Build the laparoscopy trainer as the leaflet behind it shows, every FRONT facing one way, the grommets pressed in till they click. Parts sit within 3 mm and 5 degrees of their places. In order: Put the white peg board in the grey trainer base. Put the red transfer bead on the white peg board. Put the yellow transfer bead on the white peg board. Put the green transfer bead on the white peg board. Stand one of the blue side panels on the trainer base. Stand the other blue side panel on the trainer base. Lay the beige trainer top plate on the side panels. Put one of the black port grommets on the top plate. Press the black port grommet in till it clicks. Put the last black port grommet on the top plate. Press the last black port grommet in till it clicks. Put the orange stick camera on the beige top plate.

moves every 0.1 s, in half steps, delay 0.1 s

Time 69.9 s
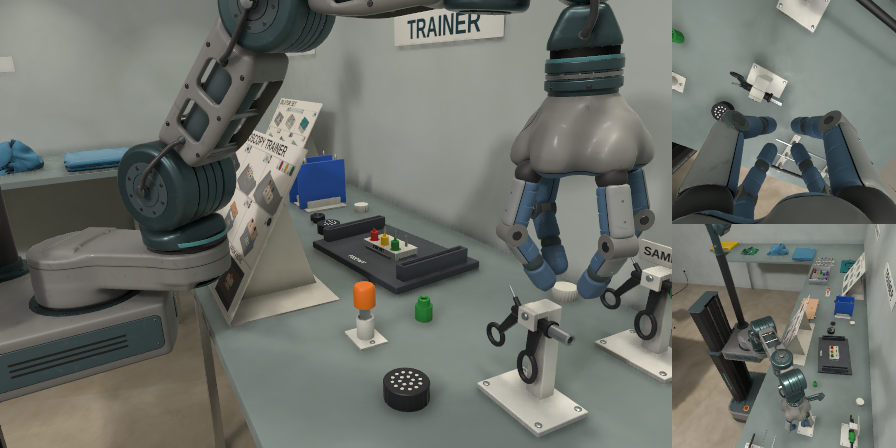C517 R550546359504600498507498400034t500473658i526500658m500526658r473500658e483484394

R498498490
hold
hold
hold
hold
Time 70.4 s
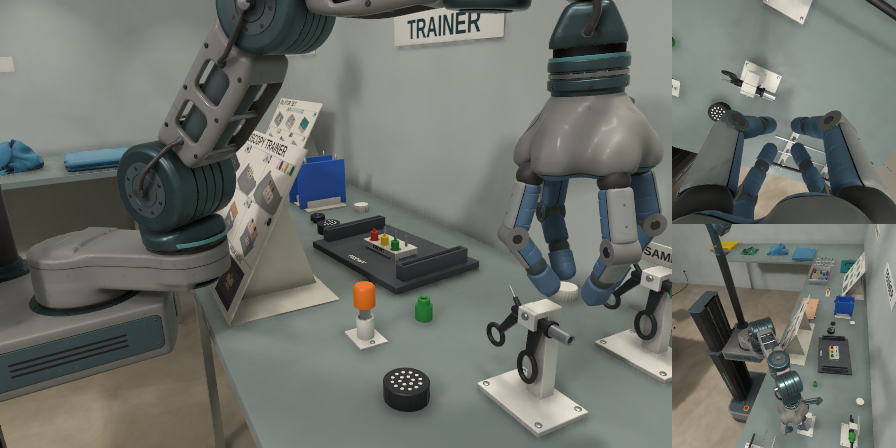C517 R549546357505600498504498400034t500473658i526500658m500526658r473500658e483484393

hold
B499500505
B497500513
R500500500 B494500524
R501500503 B492500534
B490500542
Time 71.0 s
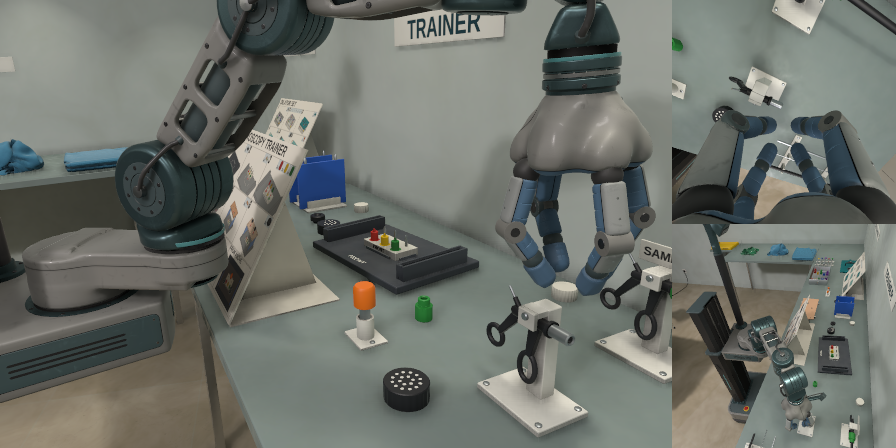C517 R551546366505600498510498401034t500473658i526500658m500526658r473500658e482484398

B488499550
R499500502 B486499557
B485499563
B483499568
B482499573
